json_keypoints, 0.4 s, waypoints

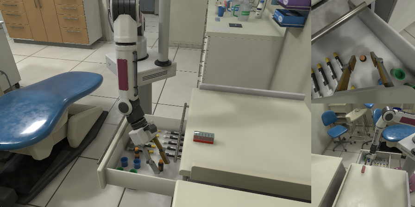R 212 561 648, -19 55 -81, 94 33 0, 55. Camera 577 1070 1350, -46 -70 -55, -84 55 1
{"arm": {"points": [234.6, 495.3, 745.3, 176.6, 549.0, 647.6, 247.0, 573.7, 647.9]}}

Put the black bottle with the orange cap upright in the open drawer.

{"arm": {"points": [234.9, 492.0, 765.8, 176.8, 545.7, 668.1, 247.2, 570.4, 668.4]}}
